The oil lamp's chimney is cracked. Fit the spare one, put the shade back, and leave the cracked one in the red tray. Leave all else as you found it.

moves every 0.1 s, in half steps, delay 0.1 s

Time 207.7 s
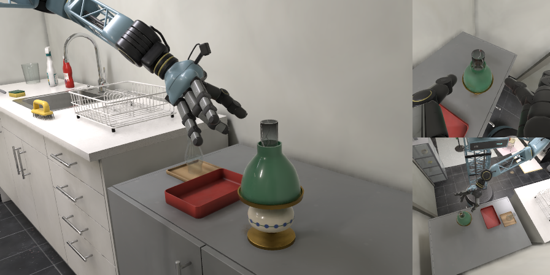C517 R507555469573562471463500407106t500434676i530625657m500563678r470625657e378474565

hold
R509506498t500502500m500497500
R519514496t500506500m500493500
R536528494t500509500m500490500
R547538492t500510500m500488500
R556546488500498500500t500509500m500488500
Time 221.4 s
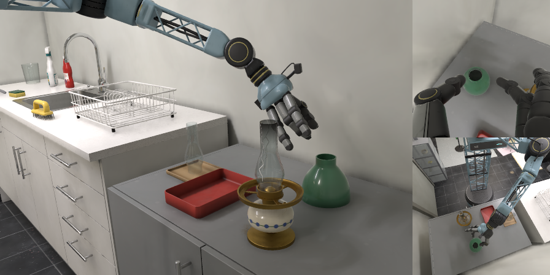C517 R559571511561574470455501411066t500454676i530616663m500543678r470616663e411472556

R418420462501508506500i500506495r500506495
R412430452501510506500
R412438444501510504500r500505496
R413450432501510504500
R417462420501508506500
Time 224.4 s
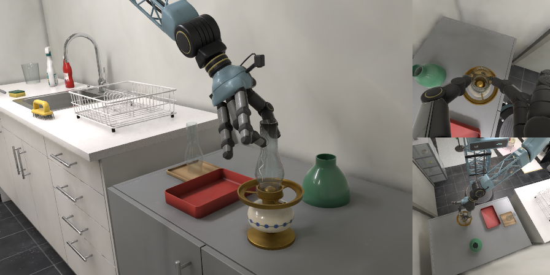C517 R527564464550579465443500418039t500468676i530622659m500530678r470619662e415449551

Rt500505500m500496500
Rt500501500m500499500
Rt500503499i500501499m500495499r500504496
Rt500505498i500498502m500490497r500501499
Rt500507498i500493505m500488497r500496503
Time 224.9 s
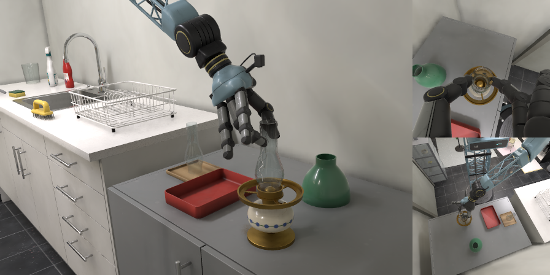C517 R527564464550579465443500418034t500470676i530621660m500528678r470618663e415449551

Ri500491507r500494504
R500496500t500508498i500492506m500488497r500494504
R500484500i500496503r500497502
R500468500500498500500
R500450500500494500500
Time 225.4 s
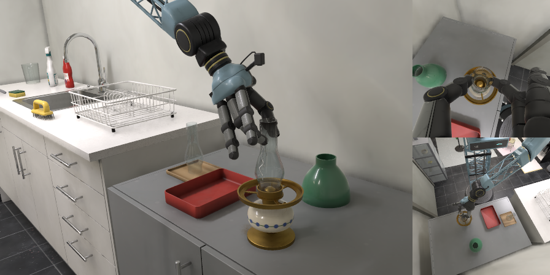C517 R527562464551579465444500417033t500471676i530608670m500527678r470605672e415447551

R498442502500492500500i500499500r500503498
R492452508500492500500
R482470518500492500500
R464490541500488500500i500496502
R447502562500484500500i500493504
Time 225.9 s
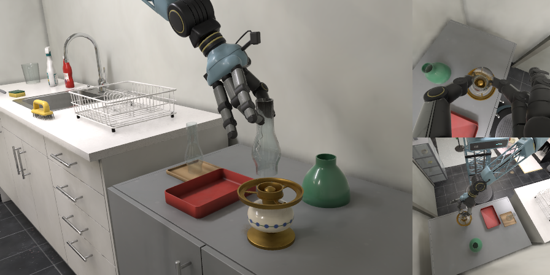C517 R523552468553579470451500413033t500471676i530607671m500527678r470605672e407440553

R432512577500480500500
R424520584500478500500i500494503
R423524588500474500500
R423526590500472500500
R423532588500472500500i500497501
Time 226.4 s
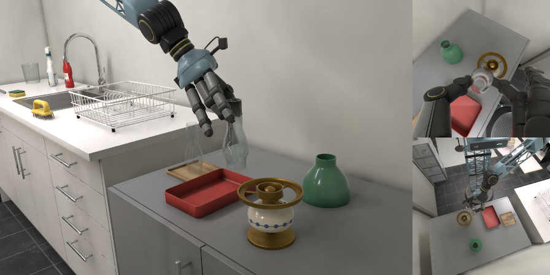C517 R505557490559579481470500405033t500471676i530598675m500527678r470605672e380449563

R426540584500474500500
R429550581502474500500
R435562574502474500500t500507498i500498501
R445578564500474500500
R456592550500476502500
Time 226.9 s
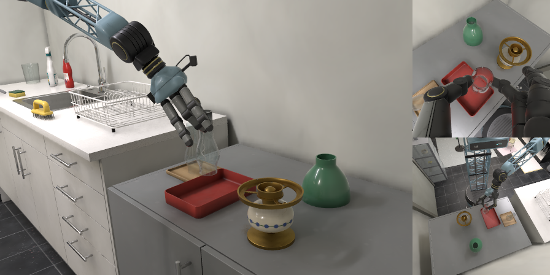C517 R488571511561579495492500400033t500471676i530595676m500527678r470605672e354469566

R473594531502480502500
R485586513502486500500
R496564501500490500500
R498544500
R500528500502498500500
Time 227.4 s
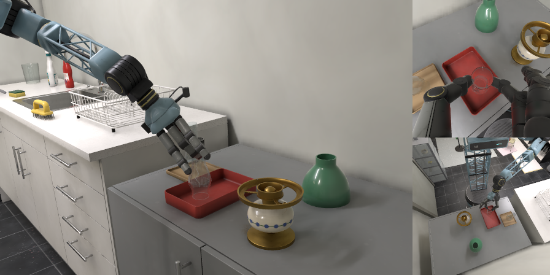C517 R484590515561579502504499400033t500471676i530594677m500527678r470605672e347491565

R500522498
hold
R500504500
hold
hold
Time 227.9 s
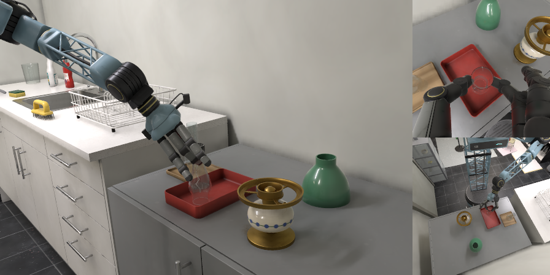C517 R484592515561579503504500400033t500471676i530594677m500527678r470605672e347494564

R500500498t500505499m500491498r500502499
Rt500502499m500497499r500501500
R500498500t500499500m500501500
R498496502m500500499
R487492503m500500499
R474488507500498498500m500500499
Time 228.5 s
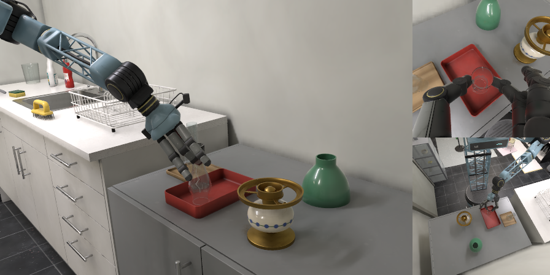C517 R484592516561579503504500400036t500469676i530594677m500529678r470605672e346493564

R453482516t500497500i500502499m500502500r500502499
R439476527499498496500t500493500i500509496m500507501r500506496
R430468548499498496500t500490500i500517491m500510501r500512491
R430462566499498494500t500489500i500519489m500511500r500512491
R449458585501498494500t500488500i500515490m500511500r500512491
